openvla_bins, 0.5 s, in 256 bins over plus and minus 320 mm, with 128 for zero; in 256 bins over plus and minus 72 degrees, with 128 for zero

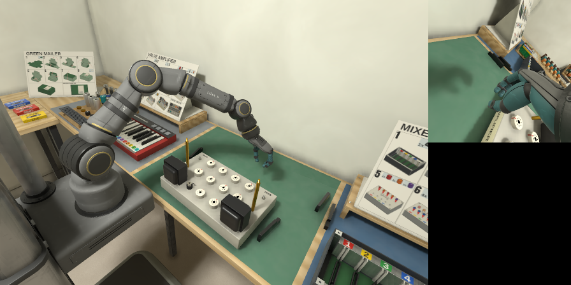R 176 71 805, -1 79 62, 80 38 -46, 20, tips 13 23 105, 17 55 106, 3 56 106. Base. Camera 610, 5 -83 -56

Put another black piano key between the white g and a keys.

157 141 118 128 128 126 64 128 128 128 128 128 128 128 128 128 128 128 128
